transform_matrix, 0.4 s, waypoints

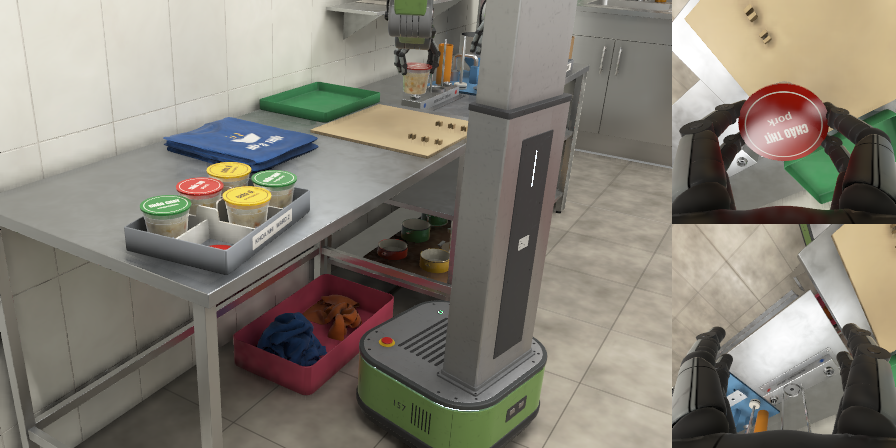R 296 -511 209, 0 0 -100, 40 91 0, 126, tips 18 -74 147, 18 74 147, -18 74 147, -18 -74 147. L 390 -228 165, 1 -1 -100, 41 91 0, 76, tips 18 47 147, 18 -44 146, -18 -45 146, -18 43 146. Base. Camera -996 1499 610, 64 -65 -40, -70 -71 2
right matrix: -0.915 0.404 -0.001 0.296 0.404 0.915 0.001 -0.511 0.001 0.000 -1.000 0.209; gripper: 0.126; thumb: 0.018 -0.074 0.147; index: 0.018 0.074 0.147; middle: -0.018 0.074 0.147; ring: -0.018 -0.074 0.147
left matrix: -0.913 0.409 0.009 0.390 0.409 0.913 -0.008 -0.228 -0.012 -0.004 -1.000 0.165; gripper: 0.076; thumb: 0.018 0.047 0.147; index: 0.018 -0.044 0.146; middle: -0.018 -0.045 0.146; ring: -0.018 0.043 0.146
base: 0.000 0.000 0.000

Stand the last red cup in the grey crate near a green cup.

right matrix: -0.915 0.404 -0.001 0.297 0.404 0.915 -0.002 -0.510 0.000 -0.003 -1.000 0.209
left matrix: -0.913 0.407 0.002 0.432 0.407 0.913 0.006 -0.085 0.000 0.006 -1.000 0.186; gripper: 0.061; thumb: 0.018 0.032 0.146; index: 0.018 -0.019 0.143; middle: -0.018 -0.019 0.143; ring: -0.018 0.016 0.142
